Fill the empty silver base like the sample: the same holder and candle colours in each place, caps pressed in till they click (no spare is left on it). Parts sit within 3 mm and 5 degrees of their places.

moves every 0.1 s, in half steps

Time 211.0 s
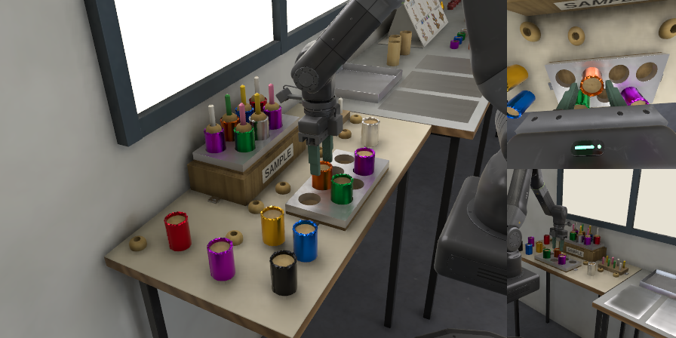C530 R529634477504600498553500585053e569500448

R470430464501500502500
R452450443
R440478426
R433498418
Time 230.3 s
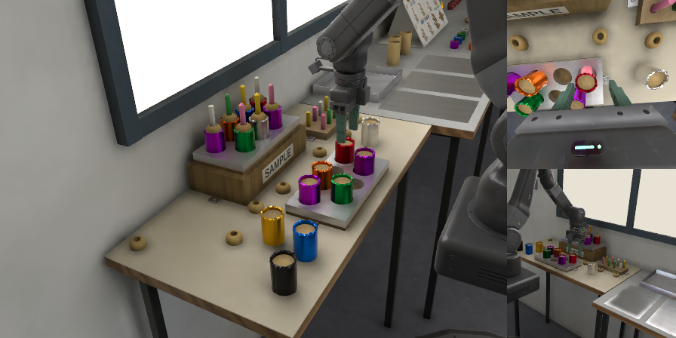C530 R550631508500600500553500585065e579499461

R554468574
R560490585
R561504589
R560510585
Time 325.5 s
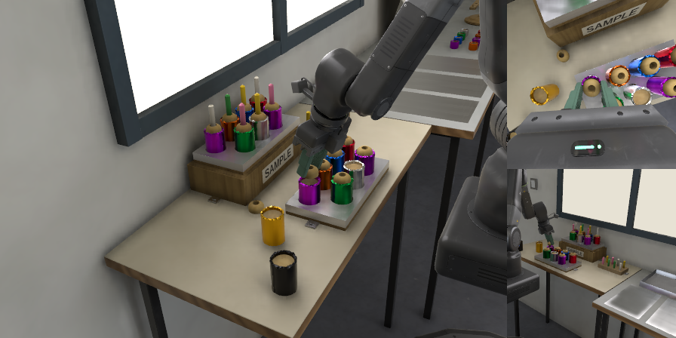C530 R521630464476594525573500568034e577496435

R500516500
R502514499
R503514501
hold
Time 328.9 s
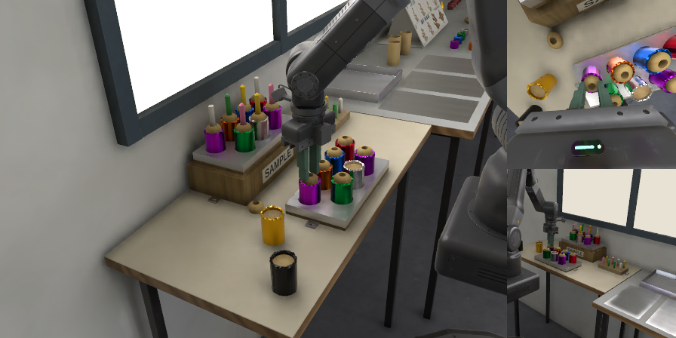C530 R521633464500600500573500569022e570499440

R502518499
R502520499
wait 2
R500498500500500500500
R494478500501500502530
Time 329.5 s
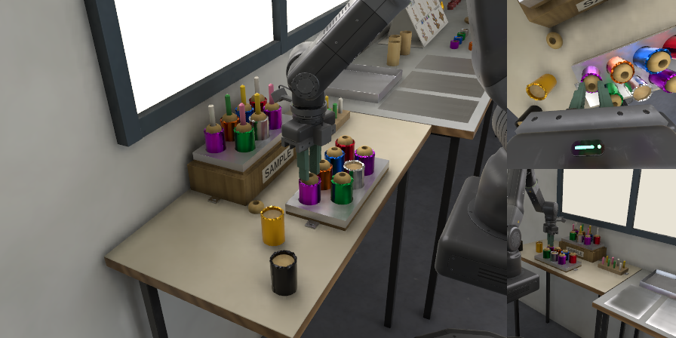C530 R521632464500600500573500568022e570499440

R465468502505496507500
R434474504508494510500
R415506507510494509500
R412534508510494511500
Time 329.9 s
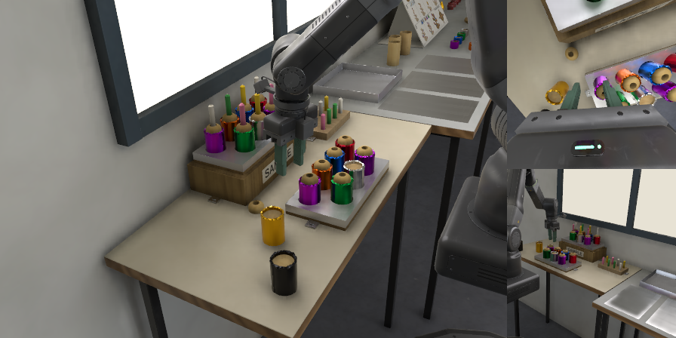C530 R509629465495600505571500571052e567500439

R417554506510494511500
R425558505508494512500
R449554505507494508500
R473544503505496507500
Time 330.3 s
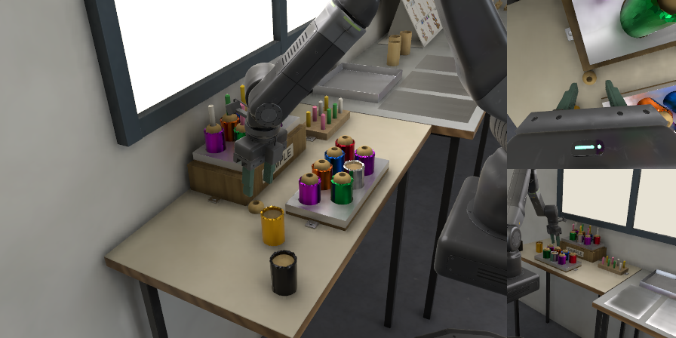C530 R493641466488599511567500574053e552509439

R492524501
R500506500
R502498499501500502500
hold
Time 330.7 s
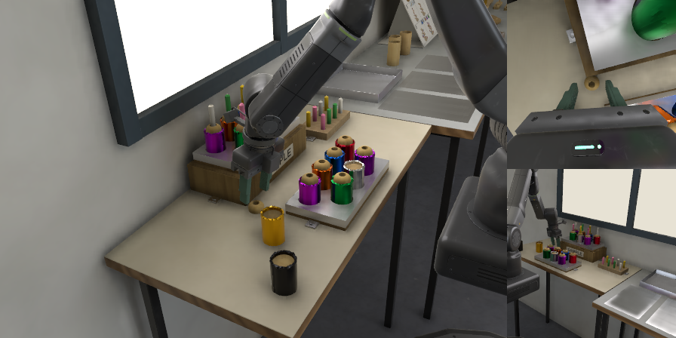C530 R492644466486598512567500574053e549511439

hold
R503500501
hold
R503508501
R502522499
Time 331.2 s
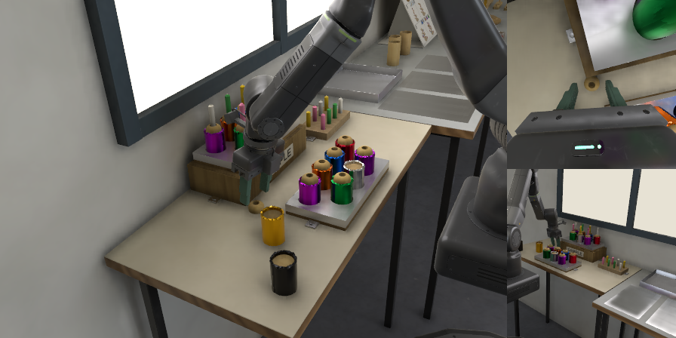C530 R492646466486598512567500574053e549511439

R502532499
R502532499
R503522501
R503510501
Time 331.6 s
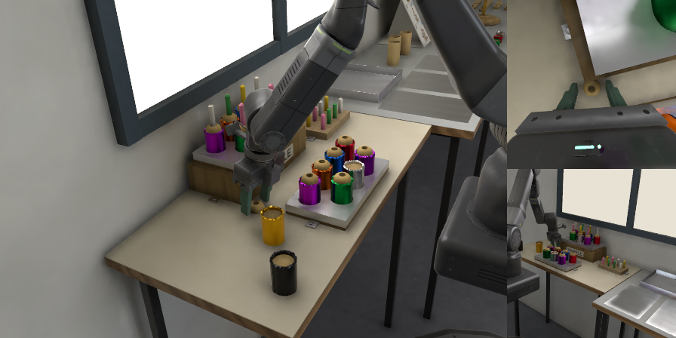C530 R492652466486598512567500574053e544515439

hold
hold
R502498499500500500475
hold
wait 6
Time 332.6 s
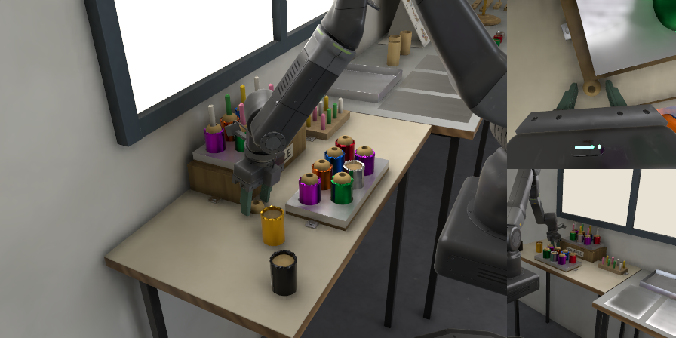C530 R492652466486598512567500574047e544515439

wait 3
R503498501500500500492
hold
hold
R502498499
hold
hold
R504498499
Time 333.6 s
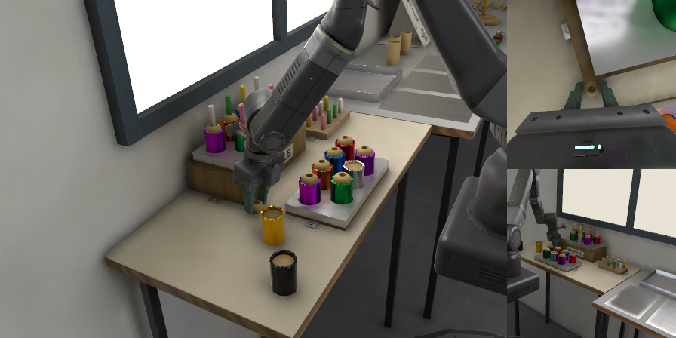C530 R492652466486598512567500574034e544515439

hold
hold
hold
R504472501
R506442500500504500500
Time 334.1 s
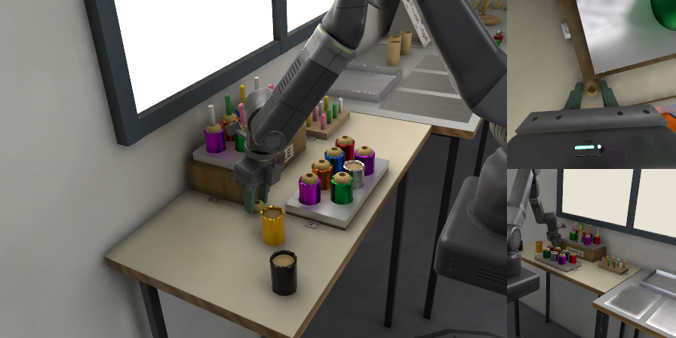C530 R492650466486598512567500574034e546514439

R518416502500506500500
R534404507500506500500
R558410513500508500500
R578428517500508500500
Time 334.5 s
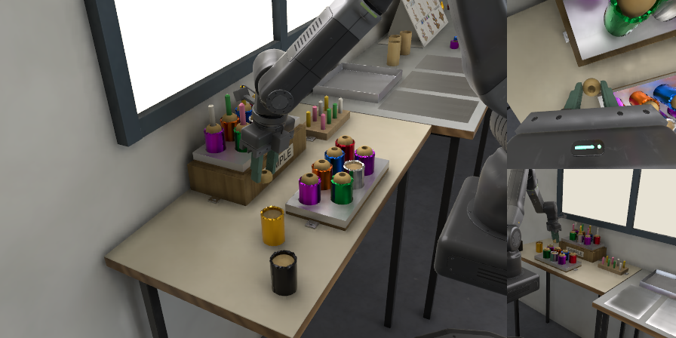C530 R499631467486598513570500571034e562502438

R596454519500508500500
R607476521500508500500
R612494522502508499500
R612502522501508497500
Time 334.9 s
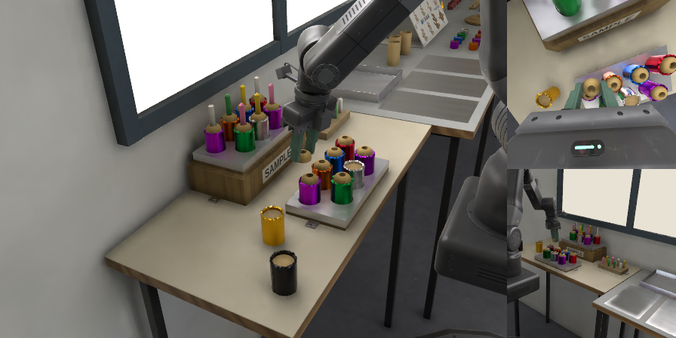C530 R521625472487598514574501567034e580495439

R609506521499508498500
R605510520500508500500
R586516516500506500500
R561518510500504500500
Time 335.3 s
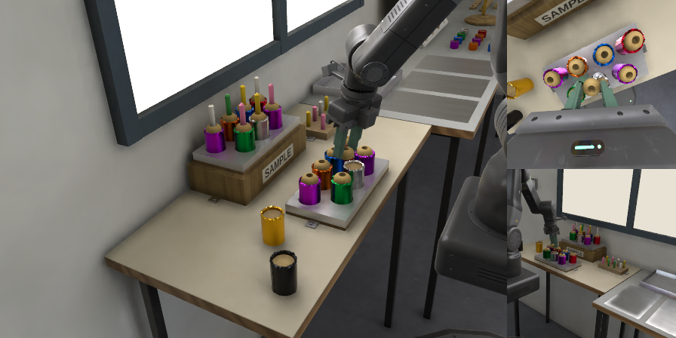C530 R543627476487598514578501563034e591492439

R530512506
R509504501501502497500
R500500500
R500500500500500500500
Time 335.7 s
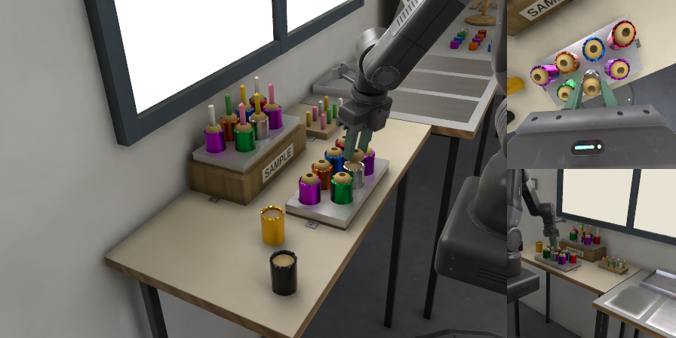C530 R547629476489598515579500562034e591492440

hold
hold
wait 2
R498500501
hold
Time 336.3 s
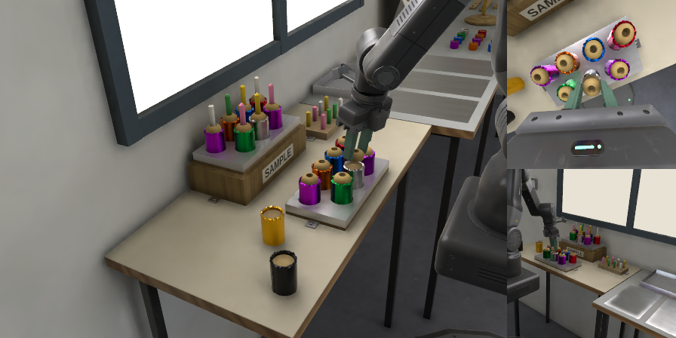C530 R547629476488598515579500562034e591492440

hold
R500500500
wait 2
R500510500
R500520500
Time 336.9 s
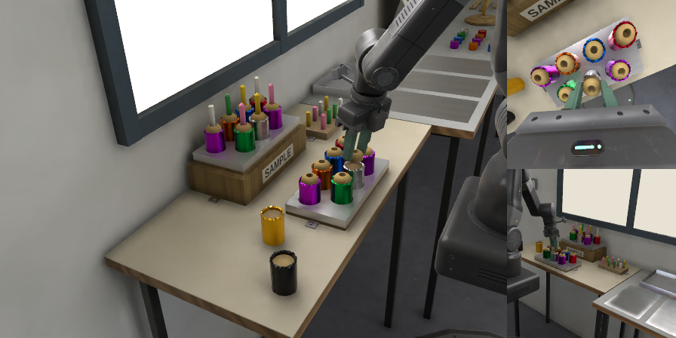C530 R547630476488598515579500562034e590492440

R501520502
R501516502
R500514500
R499514498
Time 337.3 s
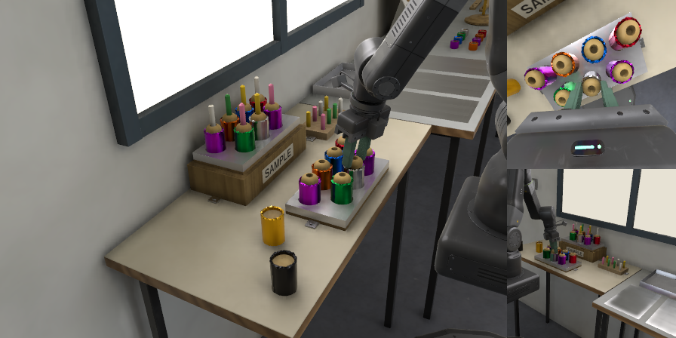C530 R546634477488598515579500562034e585494442

hold
R502502499
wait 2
R500500500
hold
